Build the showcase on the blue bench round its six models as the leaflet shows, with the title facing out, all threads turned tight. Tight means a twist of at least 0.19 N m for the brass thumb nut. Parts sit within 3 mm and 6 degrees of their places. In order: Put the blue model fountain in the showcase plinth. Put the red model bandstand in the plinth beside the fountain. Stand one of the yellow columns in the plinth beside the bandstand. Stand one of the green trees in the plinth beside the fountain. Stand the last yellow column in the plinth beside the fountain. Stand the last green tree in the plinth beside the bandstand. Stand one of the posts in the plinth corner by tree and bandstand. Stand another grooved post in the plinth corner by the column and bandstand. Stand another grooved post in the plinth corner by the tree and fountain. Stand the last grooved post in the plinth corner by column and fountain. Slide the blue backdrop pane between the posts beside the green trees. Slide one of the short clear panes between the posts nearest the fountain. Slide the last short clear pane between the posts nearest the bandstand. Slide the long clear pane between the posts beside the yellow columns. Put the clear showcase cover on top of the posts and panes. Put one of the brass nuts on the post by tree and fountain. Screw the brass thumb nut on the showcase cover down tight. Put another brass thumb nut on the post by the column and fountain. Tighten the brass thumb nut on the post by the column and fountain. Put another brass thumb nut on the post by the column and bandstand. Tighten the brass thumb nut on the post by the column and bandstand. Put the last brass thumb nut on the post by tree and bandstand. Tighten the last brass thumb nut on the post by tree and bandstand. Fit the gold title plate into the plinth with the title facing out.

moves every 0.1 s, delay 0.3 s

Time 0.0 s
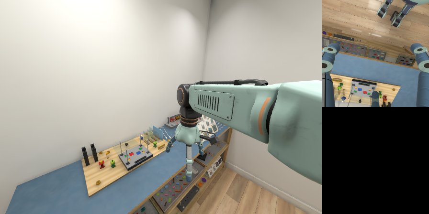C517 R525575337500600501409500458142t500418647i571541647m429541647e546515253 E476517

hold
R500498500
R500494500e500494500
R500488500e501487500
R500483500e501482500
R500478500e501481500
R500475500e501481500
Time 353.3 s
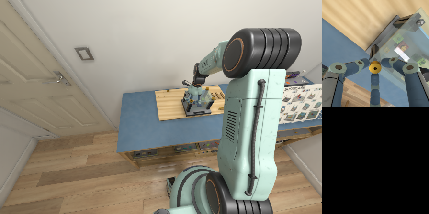C553 R557645381500600500586500551029t500478646i519511646m480511647e554528313 E493553

R500500500500445500500
R500500500500446501500
R500500500500445501500
R500500500500445500500
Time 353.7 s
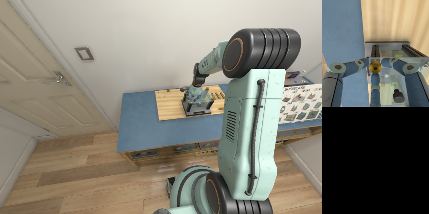C553 R557645381500600500520500598030t500477646i519511646m480511647e554528313 E493553

R500500500500445500500
R500500500500445500500
R500500500500446500500
R500500500500446500500
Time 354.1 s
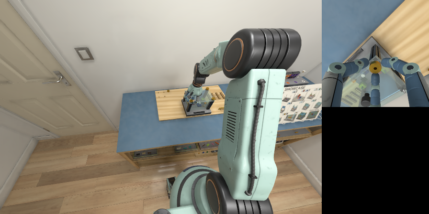C553 R557645381500600500441500581030t500477646i519511646m480511647e554528313 E493553

R500500500500445500500
R500500500500446500500
R500500500500446500500
R500500500500445500500
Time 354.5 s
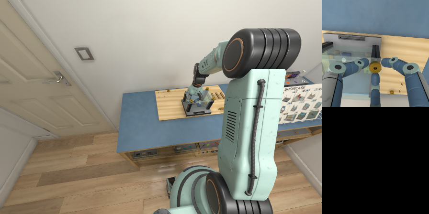C553 R557645381500600500401500511030t500477646i519511646m480511647e554528313 E493553

R500500500500445500500
R500500500500445500500
R500500500500449500500
R500500500500468500500
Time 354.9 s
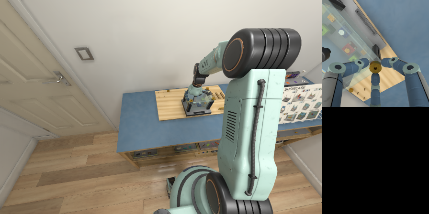C553 R557645381500600500425500434030t500477646i519511646m480511647e554528313 E493553

hold
hold
hold
R500500500500501500500t500504501i496498501m505497500
